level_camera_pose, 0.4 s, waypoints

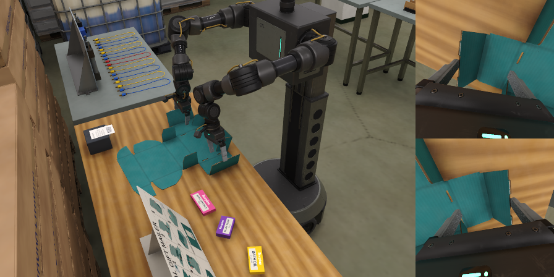R -206 1044 1526, -13 96 23, -47 -27 84, 110. L -27 1044 1204, 13 96 -23, -48 27 84, 110. Base. Camera 1117, -4 62 78, 100 7 0
R448761631487596523453473584110 L493761551513596477452527584110 B500500500

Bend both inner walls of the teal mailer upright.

R442768642501600498451502587110 L499768540499600502451498587110
